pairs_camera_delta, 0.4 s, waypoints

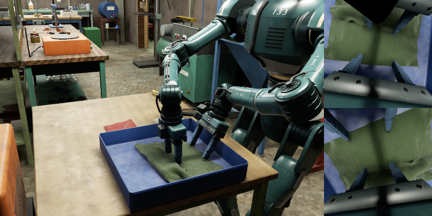R 36 153 961, 5 91 40, 40 35 -85, 63. L 127 139 1002, -44 88 17, -38 -35 86, 84. Base. Camera 518, 2 -93 -37

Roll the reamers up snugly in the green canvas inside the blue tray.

R: position x=-5 y=+2 z=-1 rotation rx=-0.2 ry=-0.3 rz=+0.6 | L: position x=+1 y=+8 z=+3 rotation rx=+0.3 ry=+0.3 rz=-0.7 | base forward=+0 left=+0 turn_left=+0.0
